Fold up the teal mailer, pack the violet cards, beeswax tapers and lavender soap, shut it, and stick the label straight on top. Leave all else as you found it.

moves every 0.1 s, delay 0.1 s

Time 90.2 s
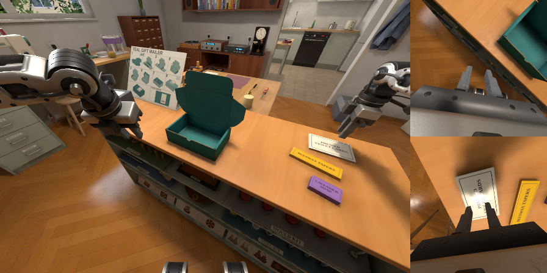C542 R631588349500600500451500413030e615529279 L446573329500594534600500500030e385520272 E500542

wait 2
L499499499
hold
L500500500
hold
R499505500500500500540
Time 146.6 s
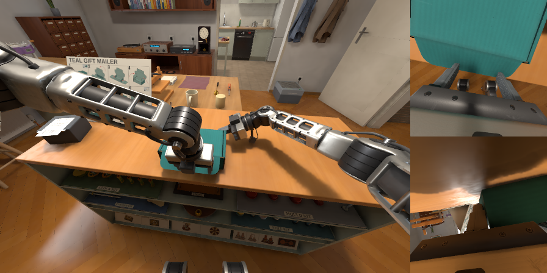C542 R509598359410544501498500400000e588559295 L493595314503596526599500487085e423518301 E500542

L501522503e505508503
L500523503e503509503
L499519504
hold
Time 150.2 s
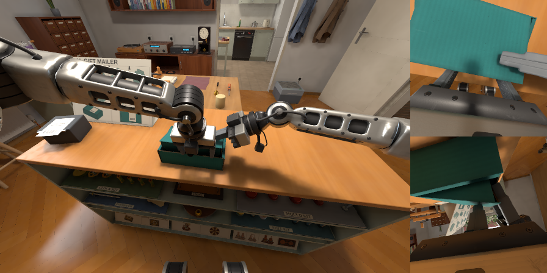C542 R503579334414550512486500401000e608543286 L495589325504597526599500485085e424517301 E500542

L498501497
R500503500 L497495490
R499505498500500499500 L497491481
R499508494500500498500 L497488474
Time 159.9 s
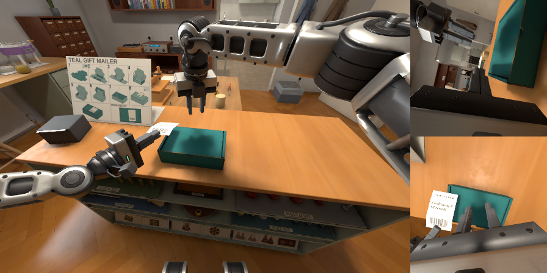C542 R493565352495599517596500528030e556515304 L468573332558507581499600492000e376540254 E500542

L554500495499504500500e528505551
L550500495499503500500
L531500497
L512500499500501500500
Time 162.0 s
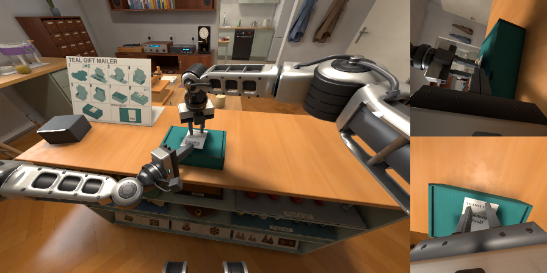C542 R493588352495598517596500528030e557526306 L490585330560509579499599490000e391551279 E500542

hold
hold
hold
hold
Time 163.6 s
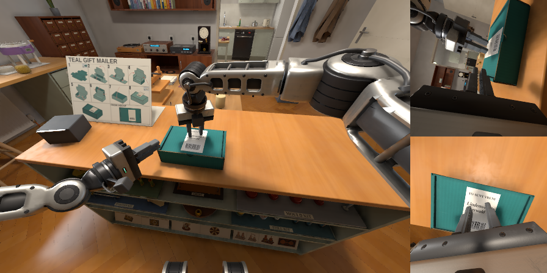C542 R492586345495598517596500528030e559524306 L462577326560509579499599490006e375541251 E500542

R499514494 L459487505
R500511499 L475492503
R500507499 L492498502
R500499498
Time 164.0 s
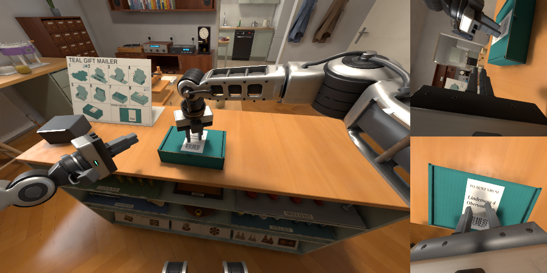C542 R491588342495598518596500528030e560525306 L448572328560509579498599490006e372536236 E500542

R500491495
R498489487
R496495479
R496502479
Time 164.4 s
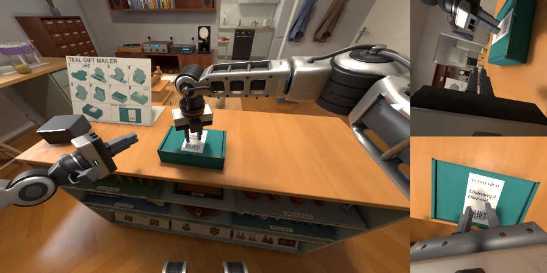C542 R491585338495598517596500528030e561523305 L448572328560509579499599490006e372536236 E500542

R497506483
R499510490
R500513497
R500509500
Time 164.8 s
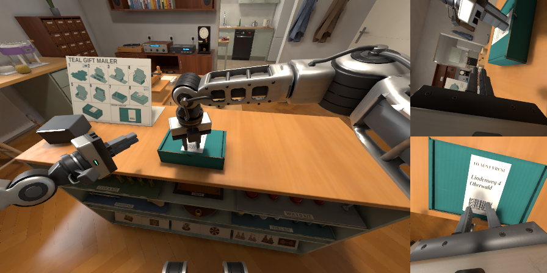C542 R490589331495598517596500528030e562523305 L448572328560509579499599490006e372536236 E500542

hold
hold
hold
R500492500500500501530 L500500500500500500540
R503477500e505484497 L500500500500500500540
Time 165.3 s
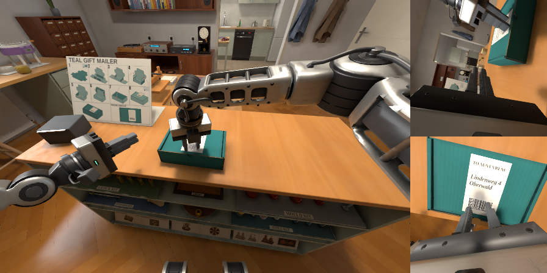C542 R490589332496598517596500528031e561523306 L448572328560509579499599490009e372536236 E500542

R514464500 L500500500500500500536
R528460499
R537461499
R538465499 L500500500
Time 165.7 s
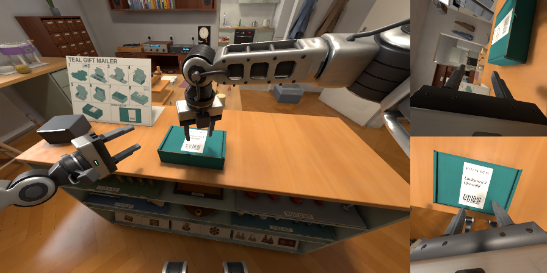C542 R498573331495598517596500528060e569515303 L448572328560509579499599490060e372536235 E500542

R525479499
R510492500
hold
hold
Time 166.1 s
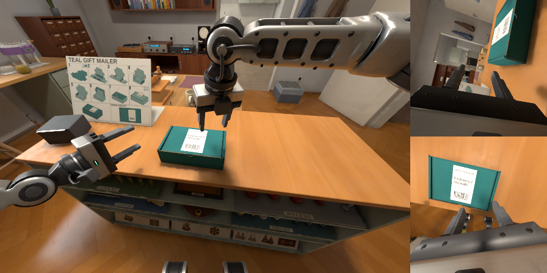C542 R507565331494598517596501528060e579511299 L448572328560509579499599490060e372536235 E500542

R500500500
hold
hold
hold
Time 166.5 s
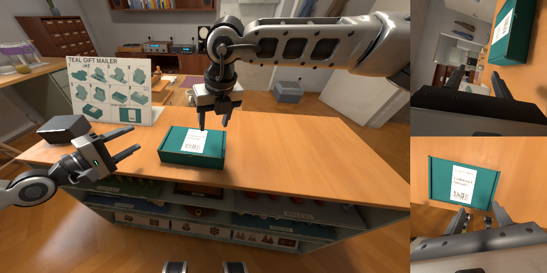C542 R507565331495598517596500528060e579511299 L448572328560509579499599490060e372536235 E500542

hold
hold
hold
hold
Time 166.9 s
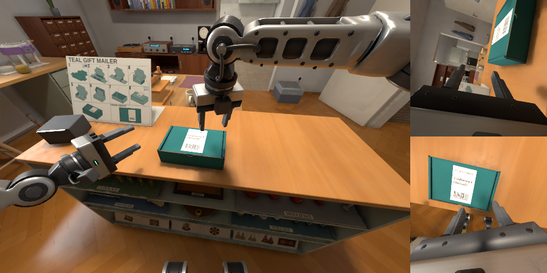C542 R507565331495598517596500528060e579511299 L448572328560509579499599490060e372536235 E500542

done
